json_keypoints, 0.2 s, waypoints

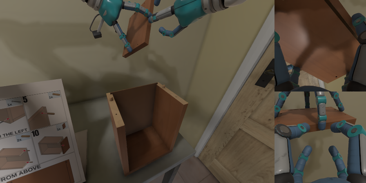R 522 44 412, 67 72 -16, 73 -63 26, 51, tips 0 -32 123, 32 0 123, 0 32 123, -32 0 123. L 571 132 385, 58 -64 -50, 47 77 -44, 123, tips 0 68 123, 91 0 113, 0 -68 123, -90 0 114. Base. Head 14 31. Camera 164 23 374, 83 21 -52, 25 -97 0
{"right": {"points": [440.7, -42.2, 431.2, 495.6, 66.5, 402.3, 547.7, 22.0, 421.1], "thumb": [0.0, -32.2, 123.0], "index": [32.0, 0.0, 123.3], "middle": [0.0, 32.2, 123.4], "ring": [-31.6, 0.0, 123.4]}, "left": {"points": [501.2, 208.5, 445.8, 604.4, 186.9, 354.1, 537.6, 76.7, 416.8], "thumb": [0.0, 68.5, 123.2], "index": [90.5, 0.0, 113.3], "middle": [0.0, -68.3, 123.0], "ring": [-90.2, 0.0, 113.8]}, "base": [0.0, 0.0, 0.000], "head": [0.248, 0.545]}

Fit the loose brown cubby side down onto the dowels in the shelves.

{"right": {"points": [438.8, -37.5, 434.7, 492.1, 72.3, 406.5, 545.5, 27.2, 423.5], "thumb": [0.0, -32.4, 123.0], "index": [32.3, 0.0, 123.3], "middle": [0.0, 32.5, 123.5], "ring": [-31.9, 0.0, 123.5]}, "left": {"points": [500.8, 207.9, 446.6, 600.5, 180.8, 357.8, 540.5, 81.7, 414.1], "thumb": [0.0, 31.8, 124.9], "index": [85.2, 0.0, 117.3], "middle": [0.0, -14.1, 119.6], "ring": [-84.5, 0.0, 117.7]}, "head": [0.250, 0.545]}
